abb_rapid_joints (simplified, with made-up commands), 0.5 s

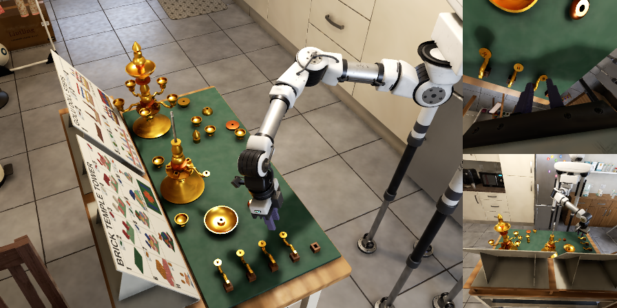R joints 9 99 -107 79 -60 77 83, 705 309 104, -28 10 -96, -35 -94 0, 27. Torso joints 670. Base. Camera 810 992 1058, 1 -71 -71, -100 -1 -1
MoveAbsJ [9.0,99.3,-106.7,79.0,-59.9,77.3,83.4], v10, fine, tool0;
g_MoveTo 26.6;
Set_torso [670.4];
Set_base [0.0,0.0,0.0];

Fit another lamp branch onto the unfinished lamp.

MoveAbsJ [10.7,101.0,-108.6,87.4,-59.9,65.5,108.2], v80, fine, tool0;
Set_base [0.0,0.1,0.0];
